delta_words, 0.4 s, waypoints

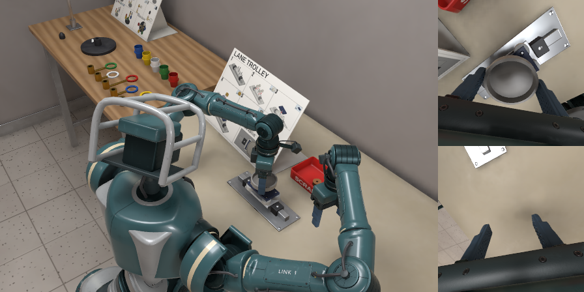R 292 879 750, -1 100 0, 90 1 44, 70. L 142 940 948, 0 100 0, -24 0 -97, 85. Base. Camera 1029, 0 65 76, 100 0 0

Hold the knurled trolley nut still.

R right 0 L up 4 tipaway 0 open 10 B500500500
